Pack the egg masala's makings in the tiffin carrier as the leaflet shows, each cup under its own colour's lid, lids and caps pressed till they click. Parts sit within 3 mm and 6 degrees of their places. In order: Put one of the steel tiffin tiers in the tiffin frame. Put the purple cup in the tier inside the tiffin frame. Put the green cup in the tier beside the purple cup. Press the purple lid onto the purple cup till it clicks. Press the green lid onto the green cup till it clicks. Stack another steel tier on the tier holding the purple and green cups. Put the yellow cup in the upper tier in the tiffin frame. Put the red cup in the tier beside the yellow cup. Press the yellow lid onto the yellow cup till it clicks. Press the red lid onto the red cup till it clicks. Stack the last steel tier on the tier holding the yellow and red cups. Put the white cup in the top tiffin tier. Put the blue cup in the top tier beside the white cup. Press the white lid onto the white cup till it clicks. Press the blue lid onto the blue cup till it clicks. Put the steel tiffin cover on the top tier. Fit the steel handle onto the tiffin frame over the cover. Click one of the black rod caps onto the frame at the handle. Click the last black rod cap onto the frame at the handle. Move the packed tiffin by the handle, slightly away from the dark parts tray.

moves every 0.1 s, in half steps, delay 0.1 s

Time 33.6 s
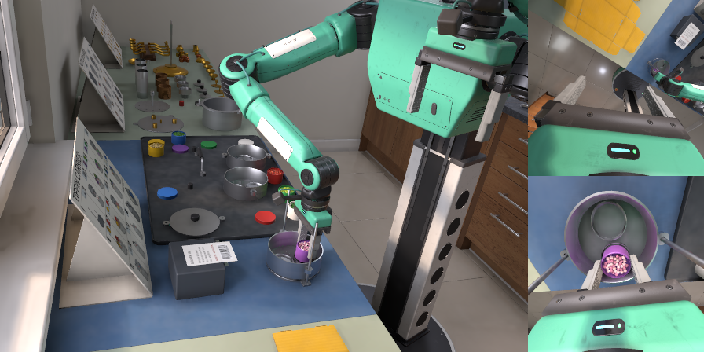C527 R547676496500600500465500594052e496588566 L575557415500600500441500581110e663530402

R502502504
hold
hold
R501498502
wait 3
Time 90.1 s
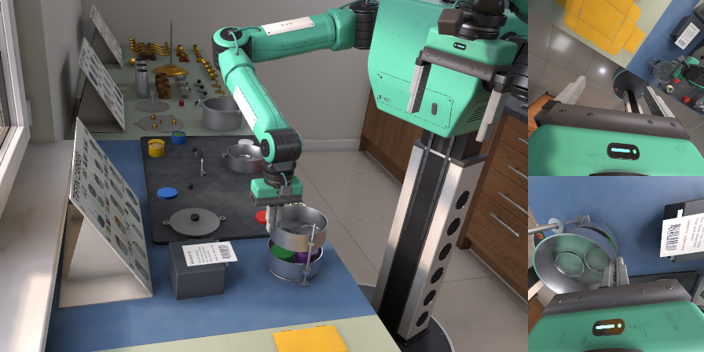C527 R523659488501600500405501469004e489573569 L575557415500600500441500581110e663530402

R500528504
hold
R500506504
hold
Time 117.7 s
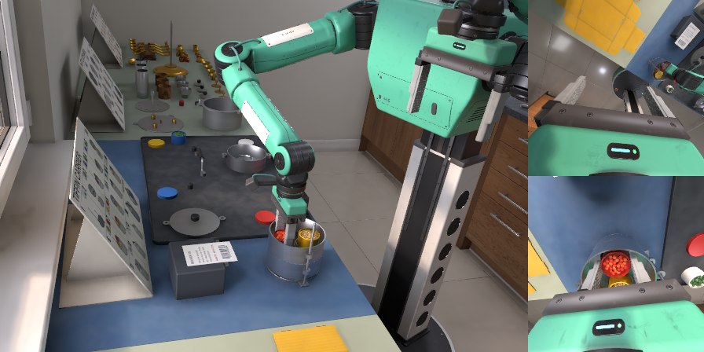C527 R531666491500600500470500595052e492581569 L575557415500600500441500581110e663530402

hold
hold
R501498502500500500500
hold
hold
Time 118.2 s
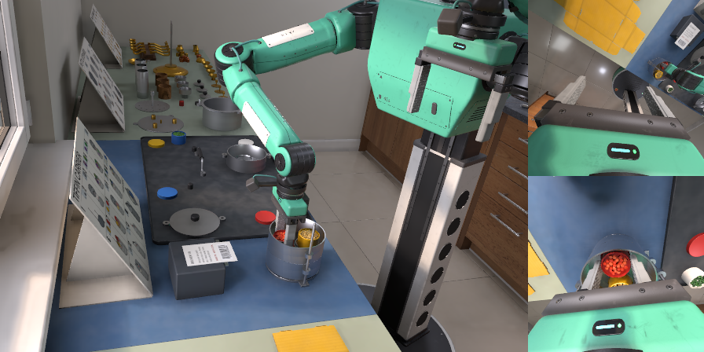C527 R531666491499600501470499595052e492581569 L575557415500600500441500581110e663530402

hold
R499498503500500500521
hold
hold
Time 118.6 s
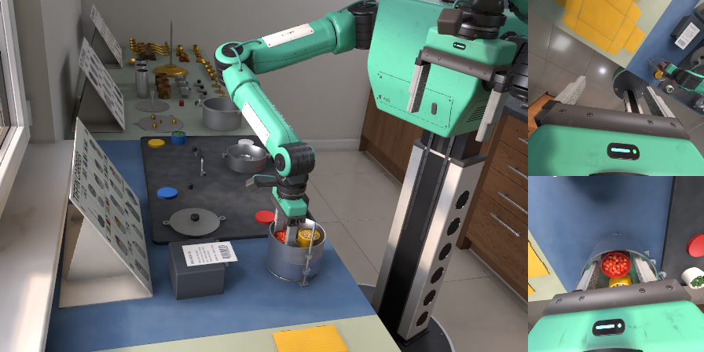C527 R531666491499600501470499595072e492581569 L575557415500600500441500581110e663530402

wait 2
R502490504
R502476504499500498500
R502450504
R499424503
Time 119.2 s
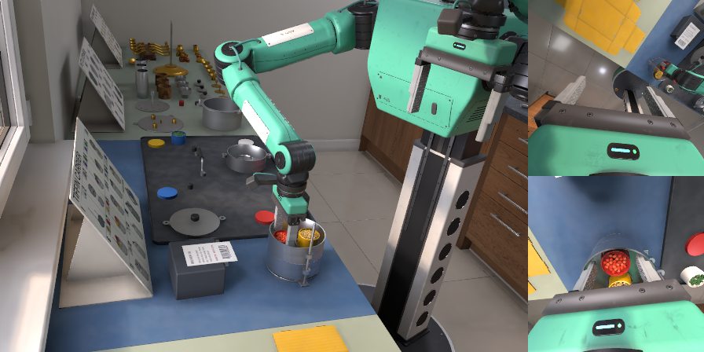C527 R531663491500600501470499595073e491580569 L575557415500600500441500581110e663530402

R495404509
R489396520
R475412543500498500500
R457440568500494500500e475456574
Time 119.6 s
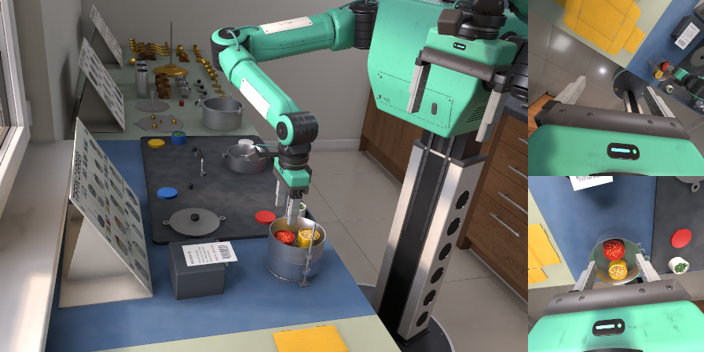C527 R530645493500600500470500595073e488570573 L575557415500600500441500581110e663530402

R443468587500490500500e476466597
R439486593500490500500e483476603
R438498595500490500500
R438500595500488500500
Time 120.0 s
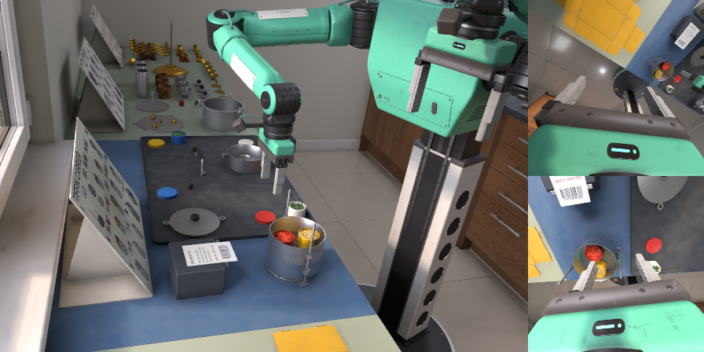C527 R519637509500600500465500594073e483563592 L575557415500600500441500581110e663530402

R438504595500488500500
R438506595501488502500
R440508595503490501500e514488596
R440510595502490499500e520486598
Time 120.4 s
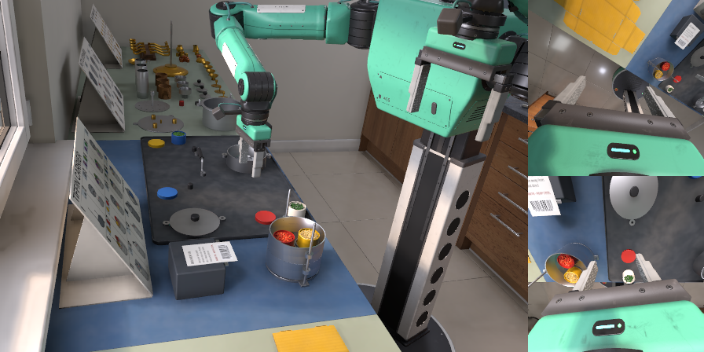C527 R506637529500600499457500590073e483561616 L575557415500600500441500581110e663530402

R438510595500488500500e526488598
R438512595500488500500e530490592
R440514595501490502500
R440516595501490502500
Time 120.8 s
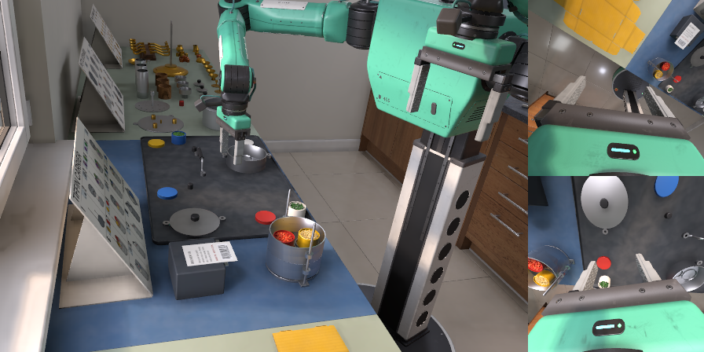C527 R493640548501600500449500586073e489558637 L575557416500600500441500581110e663530402

R442516594500488500500
R440516595500488500500
R440516595501488502500
R439516593501490502500
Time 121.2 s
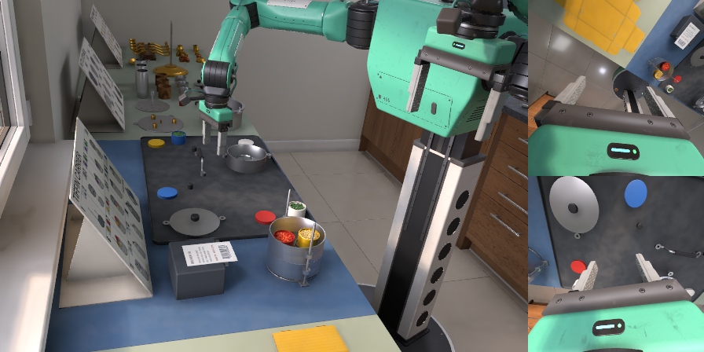C527 R480644568501600500442501582073e497558654 L575557416500600500441500581110e663530402

R441516592500490500500e531492543
R443514591500488500500e528492536
R440514595501488502500e523492529
R442516594501490502500
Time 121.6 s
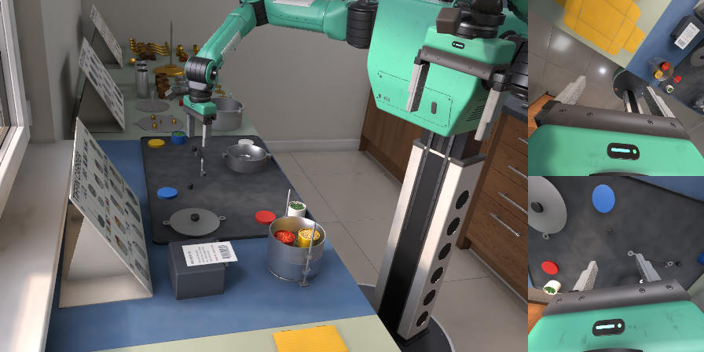C527 R467647588500600500435501576073e505556665 L575557416500600500441500581110e663530402

R441514592501490502500
R443514591500488500500
R443516591500488500500
R443516591501490502500
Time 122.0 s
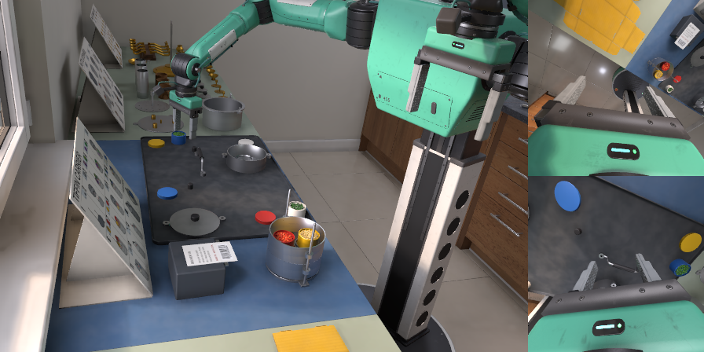C527 R454651607500600500429500571073e510555670 L575557416500600500441500581110e663530402

R443516591501490502500
R443516591501488502500
R442518589500488500500
R444524589500488500500
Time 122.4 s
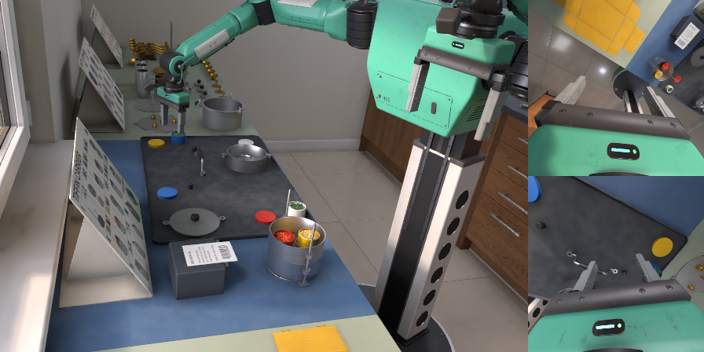C527 R441655627500600500424500565073e510556671 L575557416500600500441500581110e663530402

R446532588501488502500
R447540585501490502500e469522463
R454548571501490502500e465528454
R465556556501490502500e468536450
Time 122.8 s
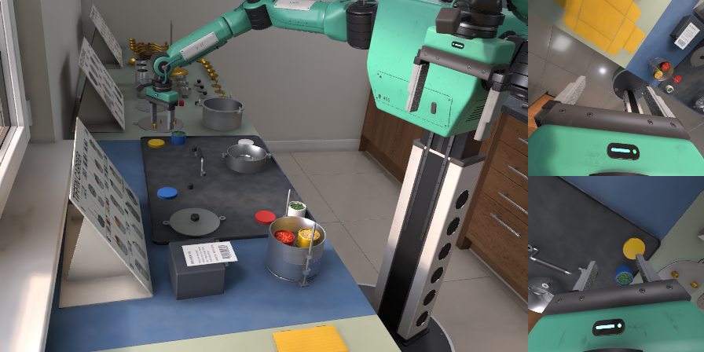C527 R429663646501600500419501558073e506560666 L575557416500600500441500581110e663530402

R480552535
R492538516501496502500
R502520504
hold
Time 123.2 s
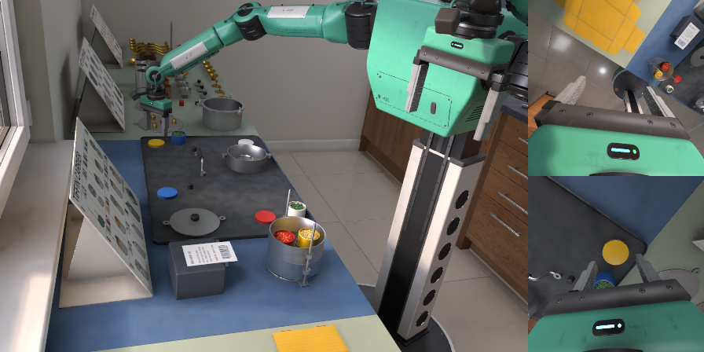C527 R423673654500600500416500554073e501567658 L574557416500600500441500581110e663530402

hold
hold
hold
R502498499
R502502499
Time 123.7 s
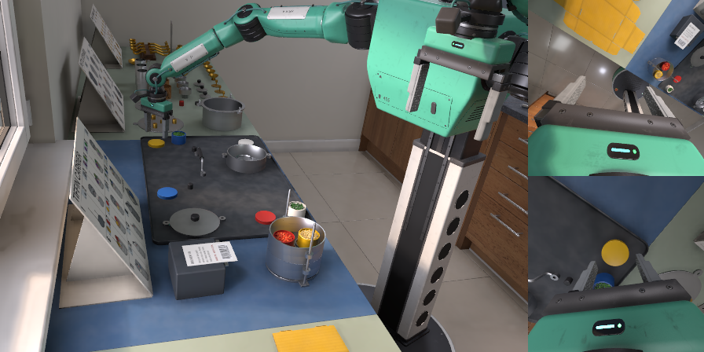C527 R423674654500600500416500554073e501567657 L575557416500600500441500581110e663530402

R502518499
R501534497
R502540499
R504534498
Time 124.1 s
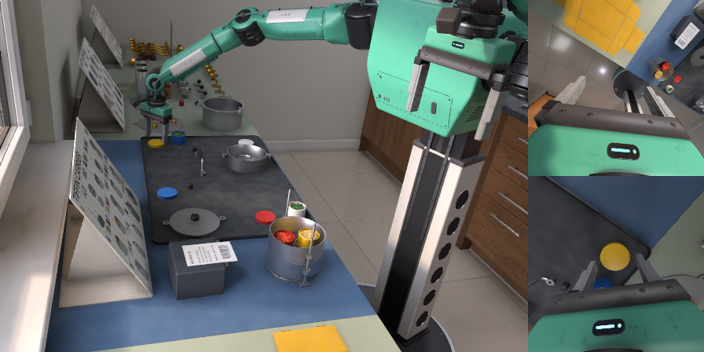C527 R423680654500600500416500554073e500570655 L575557416500600500441500581110e663530402

R504518500
hold
R503496501
hold
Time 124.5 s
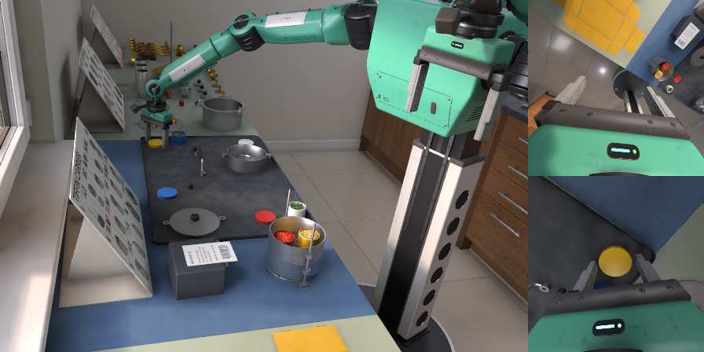C527 R423683654500600500416500554073e499574652 L575557416500600500441500581110e663530402

R502498499500500500460
R502498499500500500460
R503496501500500500460
R503496501500500500490
